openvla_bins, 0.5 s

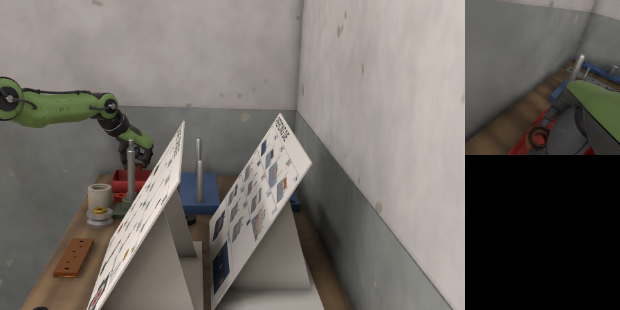R -263 25 1705, -15 82 55, 94 -5 34, 21, tips 17 22 125, 15 71 126, 7 45 62, -11 43 55. Base. Camera 518, 3 -97 -25

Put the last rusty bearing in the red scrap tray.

127 154 135 129 126 128 16 128 128 128 128 128 128 128 128 128 128 128 128 128 128 128
